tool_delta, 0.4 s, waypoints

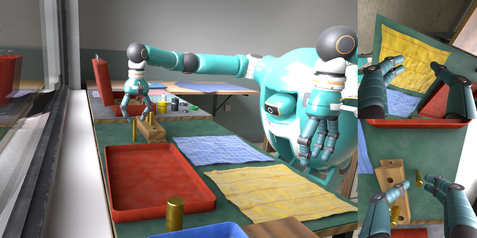R -145 257 980, 0 100 -1, -94 0 -35, 30, tips 0 -24 145, 12 23 147, -12 22 147. L 306 209 554, -1 100 0, -78 -1 -63, 53, tips 0 36 145, 12 -34 146, -12 -34 146. Base. Camera 349, 1 25 97, 100 -6 0

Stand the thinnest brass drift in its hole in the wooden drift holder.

R500500514500500500486t500507500i500492500m500490499 L500500500500500500501t500500500i500500500m500500500
